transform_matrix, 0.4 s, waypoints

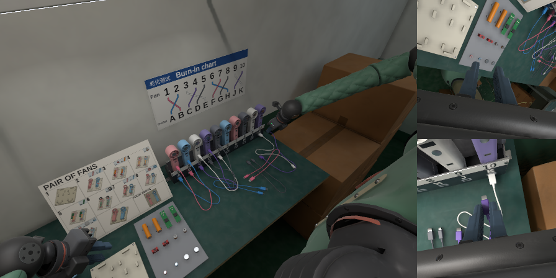R 673 -381 118, 47 1 -88, 0 -100 -1, 11. L 486 513 255, 14 -48 -87, 24 -83 50, 24. Base. Camera 122 372 842, 64 -40 -66, -57 -82 -5
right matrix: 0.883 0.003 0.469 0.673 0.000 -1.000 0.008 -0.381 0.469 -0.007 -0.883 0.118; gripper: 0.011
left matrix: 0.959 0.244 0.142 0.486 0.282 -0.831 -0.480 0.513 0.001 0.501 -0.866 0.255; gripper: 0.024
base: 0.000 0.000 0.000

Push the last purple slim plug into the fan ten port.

right matrix: 0.881 -0.009 0.473 0.719 -0.007 -1.000 -0.006 -0.395 0.473 0.002 -0.881 0.122; gripper: 0.000
left matrix: 0.959 0.244 0.142 0.486 0.282 -0.830 -0.481 0.513 0.001 0.501 -0.865 0.255
